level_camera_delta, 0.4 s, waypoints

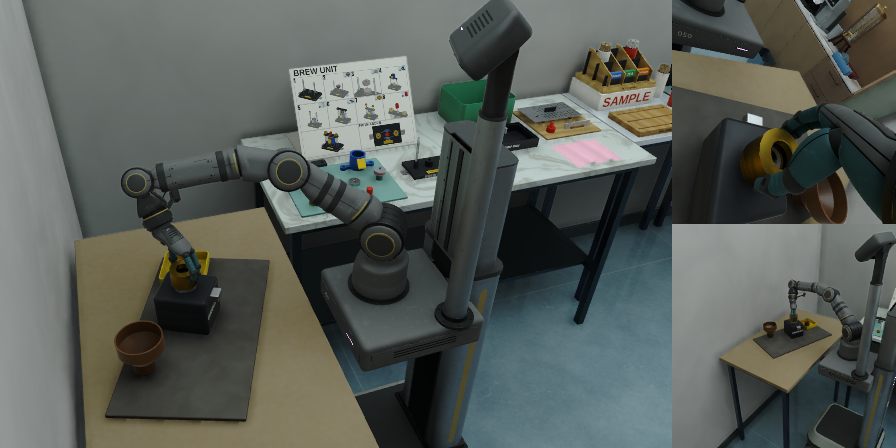R -305 908 1060, 0 100 0, 74 0 -67, 52, tips 13 5 105, 20 69 105, 6 70 105. Base. Camera 1063, 2 59 81, 100 -3 0

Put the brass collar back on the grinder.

R500505500500500500486t501520498i499489499m500490498 B500500500
